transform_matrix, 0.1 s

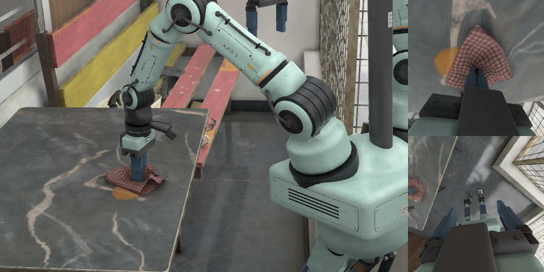R 363 -74 1102, 0 0 -100, 0 -100 0, 94. L 392 345 788, 7 3 -100, 50 -87 1, 7. Camera -993 1151 1565, 74 -55 -39, -60 -80 -3
right matrix: 1.000 0.000 0.003 0.363 0.000 -1.000 0.001 -0.074 0.003 -0.001 -1.000 1.102; gripper: 0.094
left matrix: 0.863 0.501 0.067 0.392 0.500 -0.865 0.026 0.345 0.071 0.011 -0.997 0.788; gripper: 0.007

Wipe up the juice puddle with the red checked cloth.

right matrix: 1.000 0.000 0.003 0.363 0.000 -1.000 0.000 -0.074 0.003 0.000 -1.000 1.102
left matrix: 0.859 0.511 0.038 0.363 0.510 -0.860 0.022 0.368 0.044 0.000 -0.999 0.785; gripper: 0.005
